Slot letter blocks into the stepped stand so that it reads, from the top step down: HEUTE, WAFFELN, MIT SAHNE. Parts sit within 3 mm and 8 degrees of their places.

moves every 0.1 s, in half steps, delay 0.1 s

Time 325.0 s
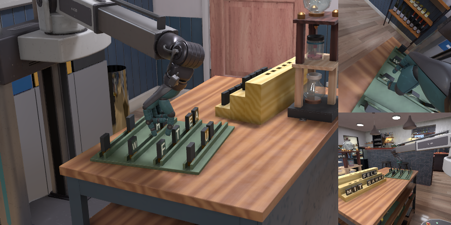C519 R486636616512598486409516538010t515527622i515568623m507536587r492531578l482532570e494579638

R501506498
R501516498t500503500i500501500
R500528500500498500500t500506500i500498500
R502536501t500506500i500498500
R502532501t500505500
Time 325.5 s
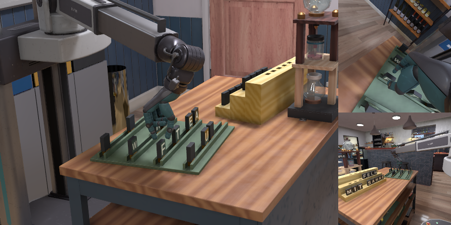C519 R486641616512598486409516537006t515531622i515567623m507536587r492531578l482532570e494584638

R500520500t500505500i500498500
R500510500t500504500i500498500
Rt499504500i500497500
Rt500504500i501496500
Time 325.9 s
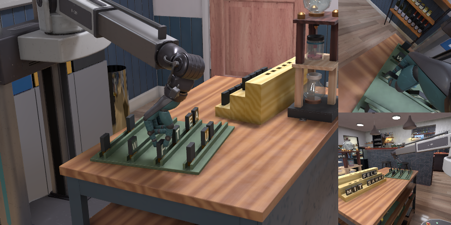C519 R486645616512598486409516537000t515536622i515565623m507536587r492531578l482532570e494587638

Rt500505499i501495499
Rt500501499i500499500
Rt501507497i501494499m500499498r500500498l501500499
Rt501512494i501488497m500498496r500499496l501499496
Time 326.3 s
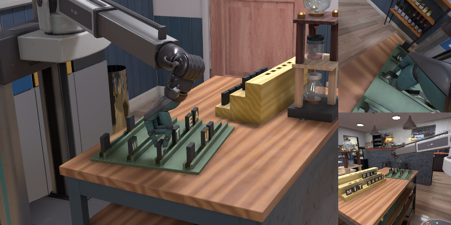C519 R486645616512598486409516537000t515537622i516563622m507536587r492531578l482532570e494587638

Rt501515494i502484496m500498496l502499496
Ri502485496m500498496r500499496l502499496
Rm500498496r500499496l502500496
Rt502515494m500498496r500499496l501499496
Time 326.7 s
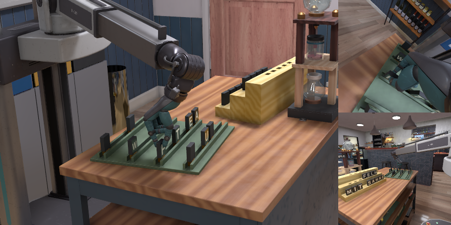C519 R486645616512598486409516537000t515538622i516561622m507535583r492530574l483531565e494587638

Rm500498496r500499496l501499496
R503498500m500499496r500499496l500499496
R501494498m500499496r500499496
R500486500m500499496r500499496
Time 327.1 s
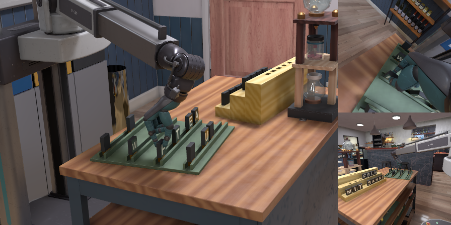C519 R486644616512598486409516537000t515538622i516561622m506533579r492529570l484530560e494586637

R502466501m500499496r500499496l500501498
R505444503m500499496r500500496
R511416512500492500500m501499496
R519396525500484500500m501499496r500500497
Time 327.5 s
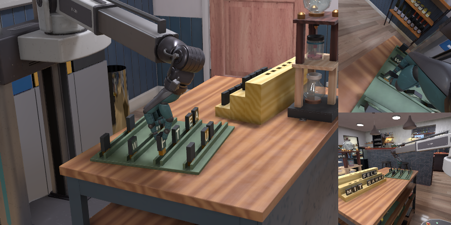C519 R487635617512598486408516536000t515539622i516561622m507532575r492528566l483531557e495576639

R534388548500470500500
R551390570500458503500m500500497r500501497l501500500
R569408590500444503500
R577434600500436503500
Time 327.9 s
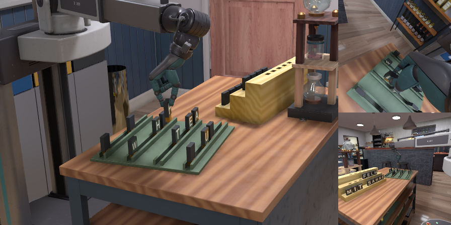C519 R495612628514598489402516512000t515539622i516561622m507532571r492529564l483531557e502557658

R581462608500434503500
R581484608499434502500
R584496607499432502500
R582500606499432502500
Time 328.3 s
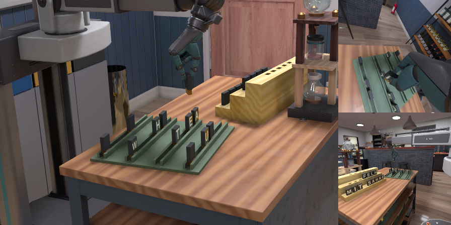C519 R512605652516599497408514464000t515539622i516561622m507532570r493529564l483531556e511553687

R582500606499432502500
R580500605499434502500
R580500605500434500500
R584502607500432500500
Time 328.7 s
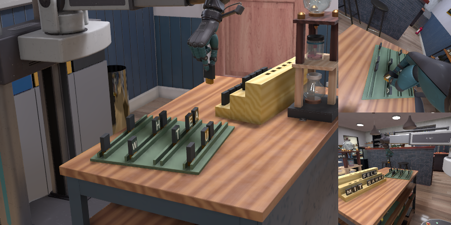C519 R529605675514599503436511424000t515539622i516561622m507532570r493529564l483531556e517553713

R583500604500432500500
R582500606498434499500
R582500606498434499500
R584502607498432499500
